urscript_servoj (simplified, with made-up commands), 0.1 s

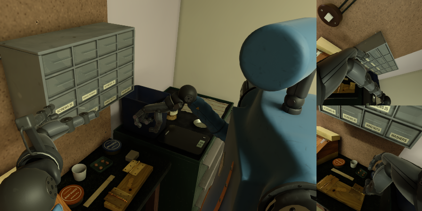R joints -4 30 18 140 -142 84 -149, 398 -316 227, 24 30 -92, 96 -19 19, 17, tips 17 23 107, 26 69 109, 6 44 75, -13 40 67. L joints 44 24 -7 113 86 -72 84, 463 94 509, -24 -97 4, -94 25 26, 96, tips 17 13 122, 29 -106 124, 6 -107 125, -18 -107 121. Torso joints 605. Camera 208 508 780, 15 -87 -46, -98 -20 6
right: servoj([-0.0745, 0.5201, 0.3100, 2.4518, -2.4701, 1.4744, -2.5941])
right: rq_move(209)
right: set_thumb([0.017, 0.023, 0.107])
right: set_index([0.026, 0.069, 0.109])
right: set_middle([0.006, 0.044, 0.075])
right: set_ring([-0.013, 0.040, 0.067])
left: servoj([0.7762, 0.4165, -0.1272, 1.9763, 1.5013, -1.2651, 1.4747])
left: rq_move(0)
left: set_thumb([0.017, 0.013, 0.122])
left: set_index([0.029, -0.106, 0.124])
left: set_middle([0.006, -0.107, 0.125])
left: set_ring([-0.018, -0.107, 0.121])
set_torso([0.605])

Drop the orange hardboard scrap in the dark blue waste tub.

right: servoj([0.0156, 0.5951, 0.0258, 2.4047, -2.6338, 1.4959, -2.5149])
right: set_ring([-0.013, 0.040, 0.068])
left: servoj([0.7786, 0.4164, -0.1274, 1.9748, 1.5019, -1.2658, 1.4756])
set_torso([0.604])
